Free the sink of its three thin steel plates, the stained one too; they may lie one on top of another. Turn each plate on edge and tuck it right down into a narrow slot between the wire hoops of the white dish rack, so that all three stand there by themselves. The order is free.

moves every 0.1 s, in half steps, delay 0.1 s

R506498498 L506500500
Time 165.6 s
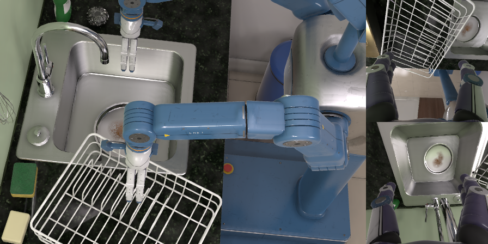C562 R496860501500600500491500400126t500425646i512574647m488574647e581783505 L504835395500600500509500600126t500575645i512426647m488426647e590769395

R506494504
R513494534500500500500
R526494579502502502500
R542494611
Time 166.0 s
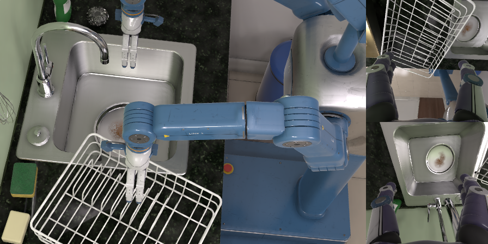C562 R498859508500600501490501400126t500425646i512574647m488574647e582780509 L504835395500600500509500600126t500575645i512426647m488426647e590769395

R556498619500500500500
R558502601500498498500
R543502561500498498500
R522500524
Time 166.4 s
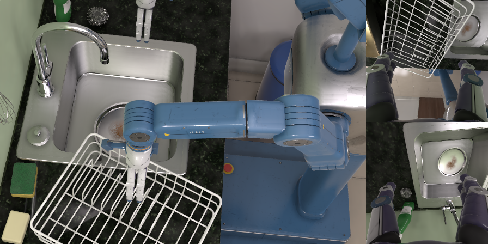C562 R508859528500600499491499400126t500425646i512574647m488574647e589772523 L504835395500600500509500600126t500575645i512426647m488426647e590769395

hold
hold
hold
hold
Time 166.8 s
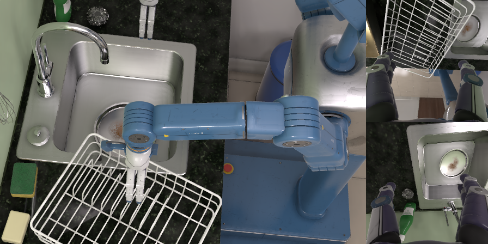C562 R508859529500600500491500400126t500425646i512574647m488574647e589772523 L504835395500600500509500600126t500575645i512426647m488426647e590769395

hold
hold
R506496498
hold
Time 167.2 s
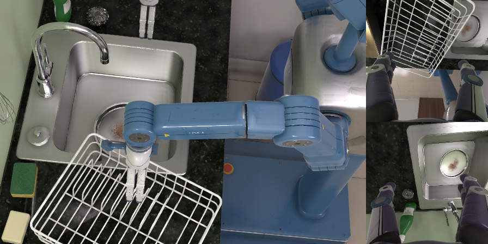C562 R508859528500600500491500400126t500425646i512574647m488574647e589772523 L504835395500600500509500600126t500575645i512426647m488426647e590769395

hold
R506498500
hold
R504496500
R504492500
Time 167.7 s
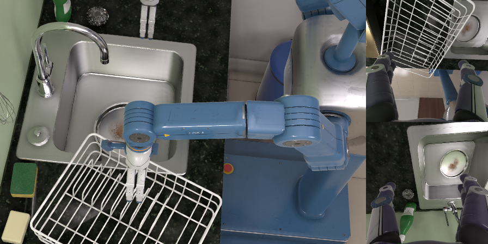C562 R508859529500600500491500400126t500425646i512574647m488574647e590772523 L504835395500600500509500600126t500575645i512426647m488426647e590769395

R504488500e460520507 Le452514513
R504482500e458512505 L506500500e452506511
R504476498e458504505 Le450500509
R506472498e460502505 Le450500509
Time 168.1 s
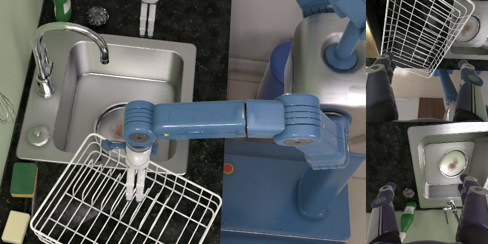C562 R508856529500600500491500400126t500425646i512574647m488574647e590769523 L504835395500600500509500600126t500575645i512426647m488426647e590766394

R506464500e460498507 Le450496509
R504460500e458494507 Le448492509
R504458500e458490507 Le448488509
R504458498e458490505 Le446488509
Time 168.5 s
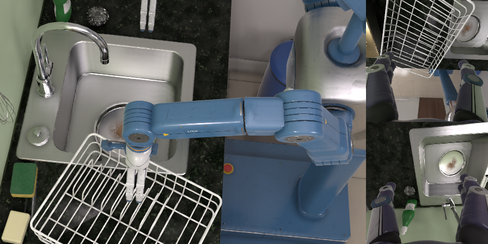C562 R508848529500600500491500400126t500425646i512574647m488574647e590761523 L504835395500600500509500600126t500575645i512426647m488426647e589759393

R504456498e458490507 Le446488511
R504452500e458488507 Le446488511
R506454500e458488507 Le444490511
R506454500e458488507 Le444490511
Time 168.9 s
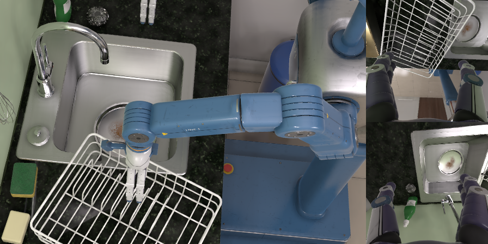C562 R508839529500600500491500400126t500425646i512574647m488574647e590752523 L504835395500600500509500600126t500575645i512426647m488426647e587751392

R504458500e456490507 L506498498e444490511
R504460500e456494507 Le444494513
R504464498e456498507 Le446498515
R504470498e456504507 L504496498e448504515
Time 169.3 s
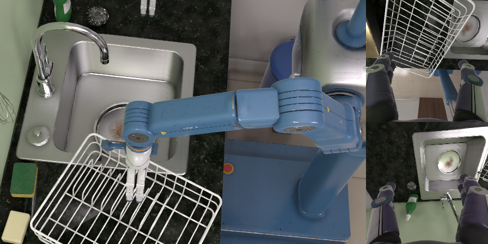C562 R508831529500600500491500400126t500425646i512574647m488574647e590744523 L504835395500600500509500600126t500575645i512426647m488426647e584745391

R504476500e456510507 Le450508517
R506480500e456516507 L506496498
R506484500e456522507
hold
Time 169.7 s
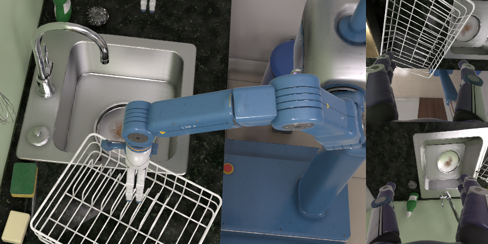C562 R509827529500600500491500400126t500425646i512574647m488574647e590740523 L504835395500600500509500600126t500575645i512426647m488426647e583742391

hold
hold
L504506518500498500500t500488500i500512500m500512500
L503518542500494498500
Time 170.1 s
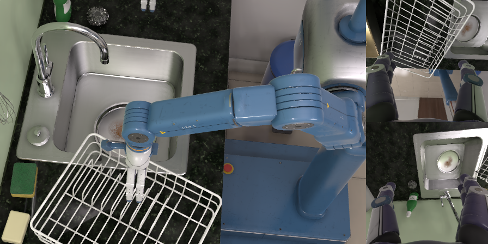C562 R509827528500600500491500400126t500425646i512574647m488574647e590740523 L504836396500600500508500600126t500573646i512428647m488428647e583742392

R504498500 L501534564500492494500t500489500i500511500m500511500
L500548578502488492500t500493499i500510499m500510499
L498564588504486492500t500494500i500511500m500511500
L496574592504484492500t500494500i500511500m500511500
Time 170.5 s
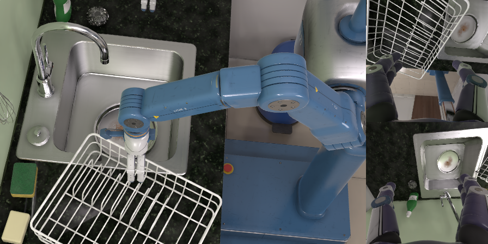C562 R509827529500600500491500400126t500425646i512574647m488574647e590740523 L503845412505600501501499600099t500560646i512444647m488444647e575745406

L498580592504482490500t500493500i500512500m500512500
L500580594504482492500t500493500i500512500m500512500
L502580592504482494500t500492500i500512500m500512500
L506584594506482494500t500492500i500512500m500512500
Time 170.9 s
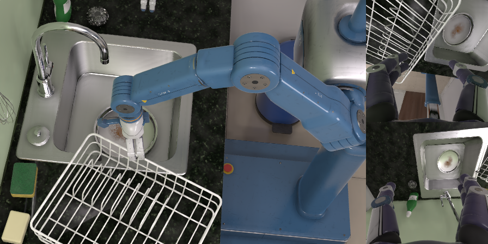C562 R508827529500600500491500400126t500425646i512574647m488574647e590740523 L502862430512599502488499599078t500552646i512457647m488457647e566755423

L508586592506482494500t500491500i500512500m500512500
L508586588506484494500t500491500i500505500m500505500
L510592584506482496500t500491500i500505500m500505500
L510594578504482498500t500489500
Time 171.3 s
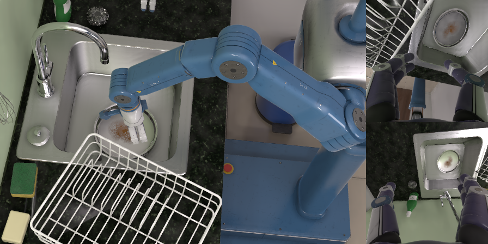C562 R508827529500600500491500400126t500425646i512574647m488574647e590740523 L503881448516599506476498597058t500542646i512467647m488467647e559768435

L511604568504482500500t500498499i500504499m500504499
L511608558502482502500t500490498i500510498m500510498
L513614542500480504500t500497500i500502500m500502500
L517616530496478508500t500489498i500506499m500506499
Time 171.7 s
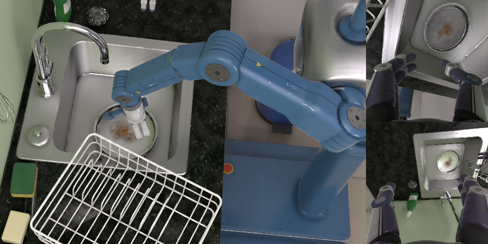C562 R508827529500600500491500400126t500425646i512574647m488574647e590740523 L504906461515599508462498592042t500532645i512473646m488473646e555786442

L518618514492476512500t500499501i500495501m500495501
L520614502488474516500
L520602494490476516500t500503501
L520590492492480514500
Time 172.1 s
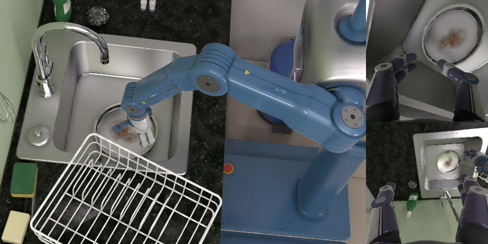C562 R508827529500600500491500400126t500425646i512574647m488574647e590740523 L507927461506600503448501586045t500531645i512470646m488470646e553802444

L514568490494486512500
L512550492496492508500
L508524496
L508508498500498502500
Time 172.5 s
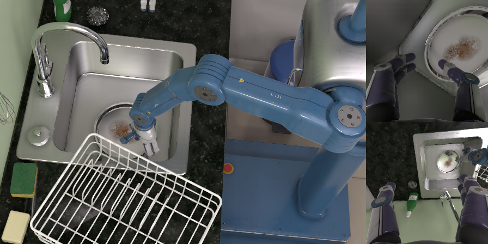C562 R508827529500600500491500400126t500425646i512574647m488574647e590740523 L508939460501600500442501582046t500532645i512469647m488469647e553811444

hold
hold
L506494502
hold
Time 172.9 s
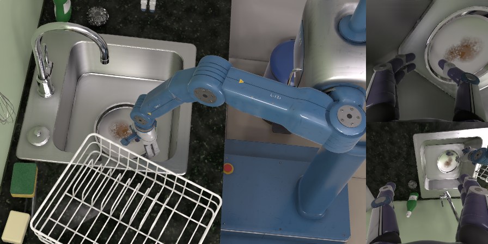C562 R509827529500600500491500400126t500425646i512574647m488574647e590740523 L508939460500600500442500581046t500532645i512469647m488469647e553810444

L506506498t500495500i500505500m500505500
L508524492
L510534490t500495500i500505500m500505500
L510536490t500495500i500505500m500505500
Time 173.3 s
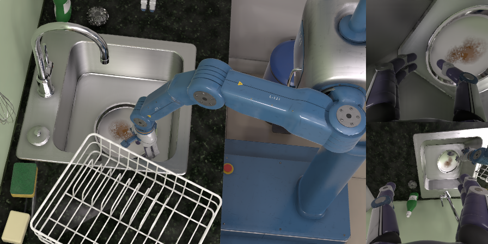C562 R509827529500600500491500400126t500425646i512574647m488574647e590740523 L508944458500600500442500581036t500527645i512474646m488474646e552815442

L508532494t500499500i500501500m500501500
L508530496t500494498i500505499m500505499
L508520500t500498500i500503500m500503500
Lt500494499i500505499m500505499
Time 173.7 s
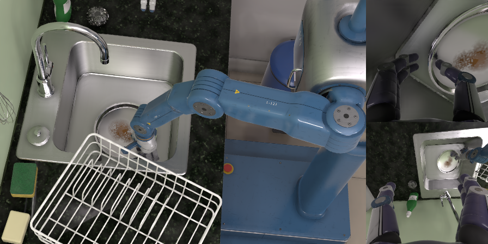C562 R508827529500600500491500400126t500425646i512574647m488574647e590740523 L509950457501600500442500581029t500523644i512477646m488477646e553822440

Lt500490497i500508498m500508498
L506496500t500499500i500501500m500501500
Lt500504501i500498501m500498501
Lt500506502
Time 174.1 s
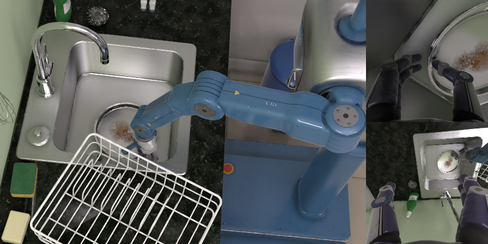C562 R508827529500600500491500400126t500425646i512574647m488574647e590740523 L509951457500600500442500581024t500521645i512480646m488480646e553822440

hold
Lt500501501
L506494502
hold
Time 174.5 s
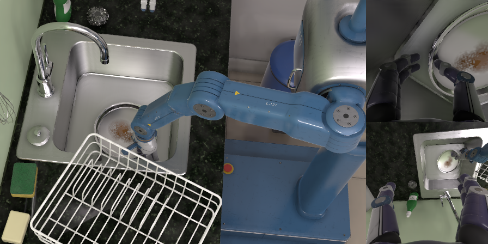C562 R509827529500600500491500400126t500425646i512574647m488574647e590740523 L509950457500600500442500581027t500523646i512479646m488479646e553822440

hold
hold
Lt500494500i500505500m500505500
hold
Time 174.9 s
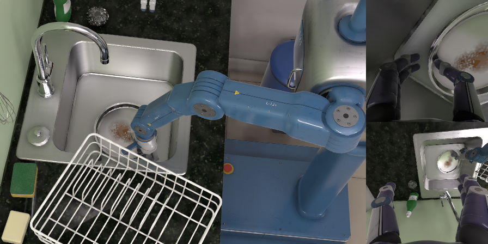C562 R509827529500600500491500400126t500425646i512574647m488574647e590740523 L509950457500600500442500581026t500522646i512479647m488479647e553822440

Lt500494500
Lt500499500i500505500m500505500
L508496500i500505500m500505500
Li500505500m500505500
